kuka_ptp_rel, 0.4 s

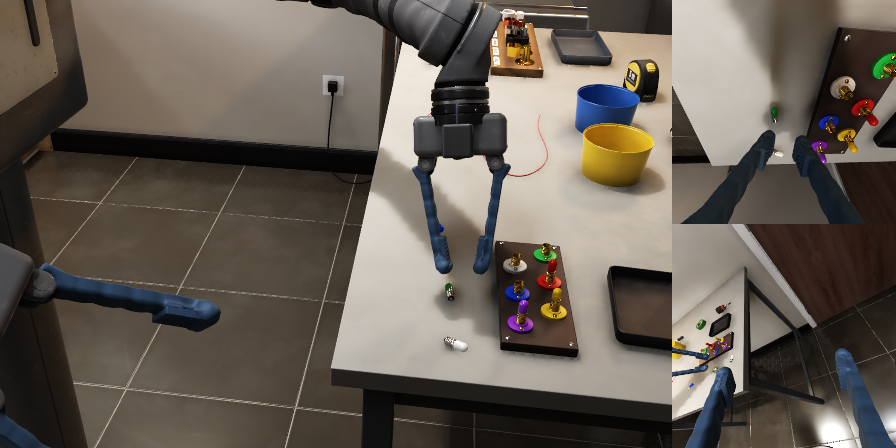R joints -23 58 42 142 96 -82 -115, 438 -369 171, 75 28 -60, 1 -91 -42, 124. L joints 81 29 -83 87 112 -78 -13, 612 23 56, 14 -43 -89, 99 1 15, 24. Camera 624 -707 547, -18 83 -53, 98 22 1

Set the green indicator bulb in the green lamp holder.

L: PTP_REL {A1 -1.78, A2 2.23, A3 -0.28, A4 2.31, A5 -1.79, A6 3.96, A7 8.49}
